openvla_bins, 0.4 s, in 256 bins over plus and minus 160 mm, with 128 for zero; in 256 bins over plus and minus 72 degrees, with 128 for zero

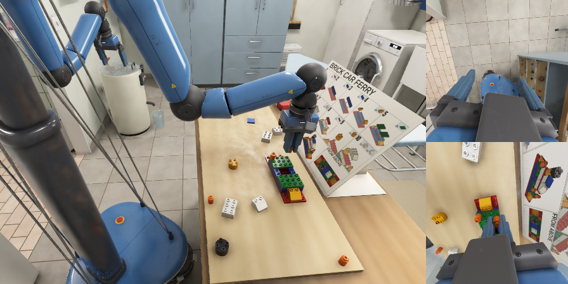R 242 16 709, -2 79 61, 100 -4 8, 14. L -468 -381 1087, 4 65 76, 98 11 -14, 94. Base. Camera 531, 2 -79 -61

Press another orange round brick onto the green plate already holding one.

127 139 137 128 128 128 1 128 128 128 128 128 128 255 128 128 128
